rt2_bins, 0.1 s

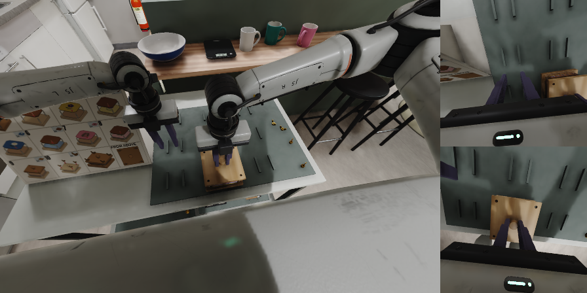R 353 -58 96, 1 0 -100, 0 -100 0, 23. L 453 113 102, 0 0 -100, 0 -100 0, 38. Base. Head -10 57. Camera 138 -13 530, 53 -10 -84, -18 -98 0

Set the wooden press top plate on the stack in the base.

0 128 128 127 128 128 128 220 128 128 128 128 128 128 179 128 128 128 128 128
